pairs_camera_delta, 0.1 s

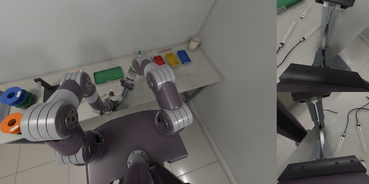R -123 29 895, -39 86 33, -85 -47 24, 11. L -163 85 860, 30 -7 95, 85 47 -23, 11. Camera 850, 0 -44 -90

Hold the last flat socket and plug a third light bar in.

R: position x=-2 y=+5 z=-1 rotation rx=-0.7 ry=-0.5 rz=+0.3 grip=-11 | L: position x=+1 y=-2 z=+1 rotation rx=+0.5 ry=+0.3 rz=+0.0 grip=-11
